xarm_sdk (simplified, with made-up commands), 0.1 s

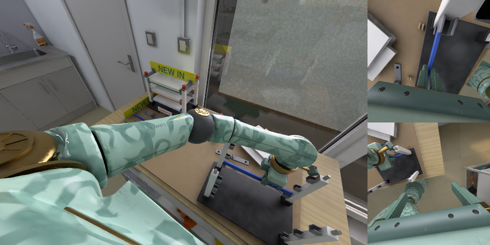R 324 -298 411, 0 0 -100, 0 -100 0, 110. L 453 -94 112, 0 0 -100, -100 -7 0, 7. Base. Head 34 45. Camera 100 46 643, 58 40 -71, 57 -82 0
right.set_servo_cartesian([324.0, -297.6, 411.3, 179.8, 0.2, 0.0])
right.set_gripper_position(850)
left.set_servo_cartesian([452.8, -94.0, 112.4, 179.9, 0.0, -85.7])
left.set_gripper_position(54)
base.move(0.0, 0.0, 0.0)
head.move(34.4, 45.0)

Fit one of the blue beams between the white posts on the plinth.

left.set_servo_cartesian([453.2, -94.2, 106.9, 179.9, 0.0, -85.7])
left.set_gripper_position(0)
base.move(0.0, -0.1, 0.0)
